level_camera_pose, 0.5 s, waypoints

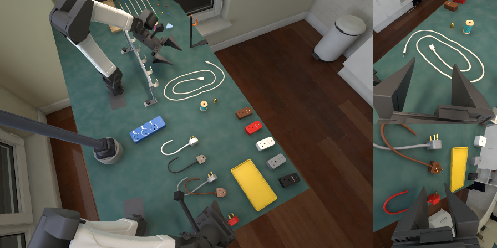R 74 665 8, 48 77 42, 59 -64 49, 37. L -55 636 620, 78 52 -34, -52 25 -82, 75. Camera 754, -1 91 41, 100 1 0
R518666252548577542559436549037 L486659405578552466448525418075

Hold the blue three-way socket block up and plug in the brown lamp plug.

R521671257552582522532457585037
